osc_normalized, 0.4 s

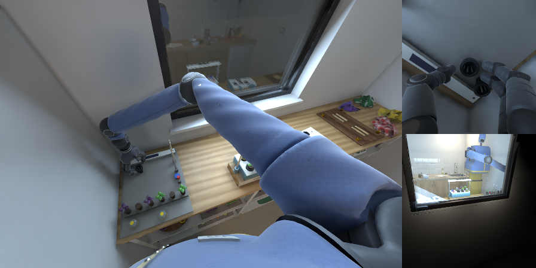R 669 286 80, 0 -1 -100, -70 72 0, 55, tips 0 -40 177, 15 38 178, -15 38 178. Base. Camera 136 -17 889, 66 -14 -74, -21 -98 0

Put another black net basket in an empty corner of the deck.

[-0.005, -0.003, -0.066, 0.000, 0.000, 0.000, 0.43, 0.000, 0.044, 0.000, 0.000, -0.041, 0.000, 0.000, -0.044, 0.000, 0.000, 0.000, 0.000]
